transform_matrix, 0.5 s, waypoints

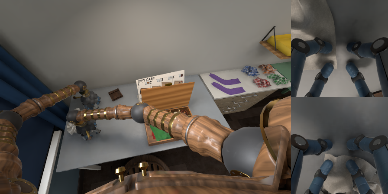R 465 348 18, -1 -1 -100, 37 93 -1, 45, tips 0 -33 179, 33 0 179, 0 33 178, -33 0 178. L 710 345 18, 1 0 -100, 79 61 1, 46, tips 0 33 179, 32 0 179, -1 -33 178, -33 0 179. Base. Camera 106 -10 936, 55 -11 -83, -19 -98 0
right matrix: -0.929 0.369 -0.012 0.465 0.369 0.929 -0.008 0.348 0.008 -0.012 -1.000 0.018; gripper: 0.045; thumb: 0.000 -0.033 0.179; index: 0.033 0.000 0.179; middle: 0.000 0.033 0.178; ring: -0.033 0.000 0.178
left matrix: -0.612 0.791 0.010 0.710 0.791 0.612 -0.001 0.345 -0.007 0.007 -1.000 0.018; gripper: 0.046; thumb: 0.000 0.033 0.179; index: 0.032 0.000 0.179; middle: -0.001 -0.033 0.178; ring: -0.033 0.000 0.179
base: 0.000 0.000 0.000

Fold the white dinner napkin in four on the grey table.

right matrix: -0.929 0.369 -0.013 0.468 0.369 0.929 -0.010 0.351 0.009 -0.014 -1.000 0.016; gripper: 0.028; thumb: 0.000 -0.023 0.179; index: 0.022 0.000 0.179; middle: 0.000 0.024 0.179; ring: -0.024 0.000 0.179
left matrix: -0.610 0.792 0.014 0.705 0.792 0.611 -0.003 0.347 -0.011 0.010 -1.000 0.015; gripper: 0.027; thumb: 0.000 0.021 0.179; index: 0.024 0.000 0.179; middle: 0.000 -0.024 0.179; ring: -0.021 0.000 0.179
